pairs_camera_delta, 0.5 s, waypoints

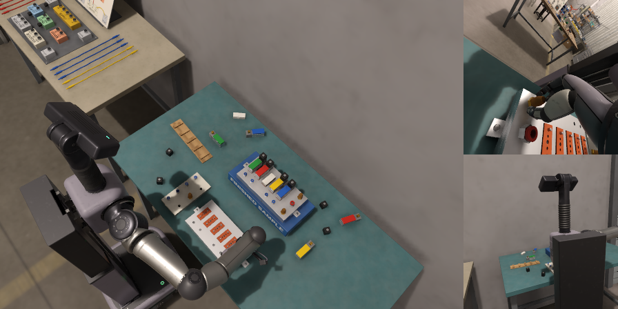R -6 416 1408, -4 51 86, -92 31 -23, 14, tips 12 20 104, 13 58 106, 5 36 63, -9 34 56. Base. Camera 2323, 4 -51 -86

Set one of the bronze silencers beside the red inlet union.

position x=+1 y=-3 z=-1 rotation rx=-0.2 ry=+3.8 rz=+6.5 grip=-10 thumb thumb_x=+0 thumb_y=+8 thumb_z=+0 index index_x=+0 index_y=-5 index_z=+0 middle middle_x=+0 middle_y=+0 middle_z=+0 ring ring_x=+0 ring_y=+0 ring_z=-1 | base forward=+0 left=-1 turn_left=+0.0
